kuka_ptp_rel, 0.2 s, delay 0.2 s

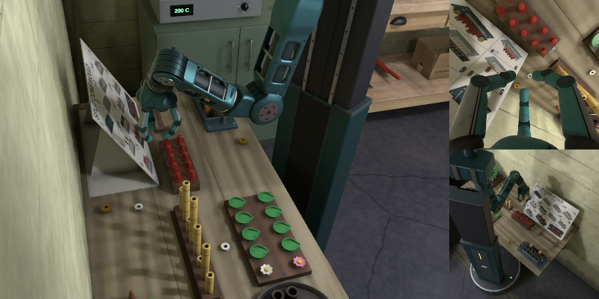R joints 26 5 122 -45 -111 -118, 344 -207 1012, 4 -5 -100, 32 95 -3, 34, tips 0 -25 152, 22 13 152, -22 13 152. Torso joints 811. Base. Camera 910 544 1741, -57 -51 -64, -70 71 6

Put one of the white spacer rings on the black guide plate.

PTP_REL {A1 -2.99, A2 3.41, A3 -10.44, A4 1.92, A5 3.68, A6 2.76}
GRIP(34.0)
